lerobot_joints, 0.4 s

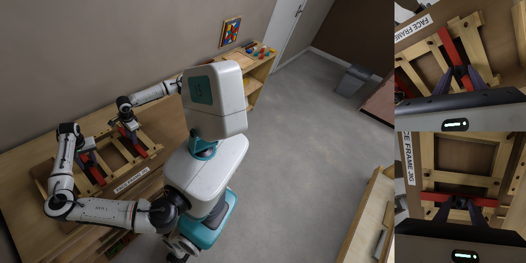R joints 104 10 -108 75 -72 79 164, 509 -24 78, 0 0 -100, 98 -21 0, 49. L joints 89 34 -85 76 89 -94 -165, 553 214 79, 0 0 -100, 45 89 0, 49. Torso joints 372. Base. Camera -98 390 984, 30 -58 -76, -82 -56 11
{"right_j1.pos": 104.3, "right_j2.pos": 9.6, "right_j3.pos": -107.9, "right_j4.pos": 74.9, "right_j5.pos": -72.1, "right_j6.pos": 79.3, "right_j7.pos": 163.7, "right_grip.pos": 38, "left_j1.pos": 89.5, "left_j2.pos": 34.3, "left_j3.pos": -85.3, "left_j4.pos": 76.2, "left_j5.pos": 88.7, "left_j6.pos": -94.2, "left_j7.pos": -164.9, "left_grip.pos": 38, "t1.pos": 372.4, "forward.pos": 0.0, "left.pos": 0.0, "turn_left.pos": 0.0}

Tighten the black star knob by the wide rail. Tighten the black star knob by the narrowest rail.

{"right_j1.pos": 104.1, "right_j2.pos": 9.8, "right_j3.pos": -107.3, "right_j4.pos": 75.2, "right_j5.pos": -72.5, "right_j6.pos": 79.7, "right_j7.pos": 153.7, "right_grip.pos": 38, "left_j1.pos": 90.7, "left_j2.pos": 34.3, "left_j3.pos": -86.9, "left_j4.pos": 76.1, "left_j5.pos": 89.9, "left_j6.pos": -93.5, "left_j7.pos": -154.8, "left_grip.pos": 38, "t1.pos": 371.2, "forward.pos": 0.0, "left.pos": 0.0, "turn_left.pos": 0.0}
